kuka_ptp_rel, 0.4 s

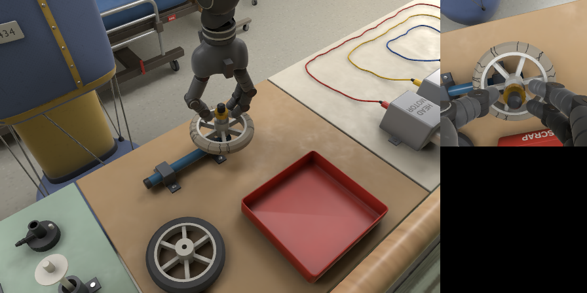R joints 119 0 -101 102 -73 26 121, 607 223 883, -1 0 -100, 31 95 0, 38, tips 0 -31 177, 15 29 178, -15 29 178. Torso joints 456. Camera 1031 -122 1384, -52 41 -75, 64 76 -2

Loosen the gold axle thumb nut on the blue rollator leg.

PTP_REL {A1 0.86, A2 -0.10, A3 -0.94, A4 0.40, A5 1.42, A6 0.31, A7 24.10}
GRIP(25.5)
SET_thumb({thumb_x 0.0, thumb_y 7.4, thumb_z 0.0})
SET_index({index_x 0.0, index_y -7.0, index_z 0.3})
SET_middle({middle_x 0.0, middle_y -5.0, middle_z 0.1})
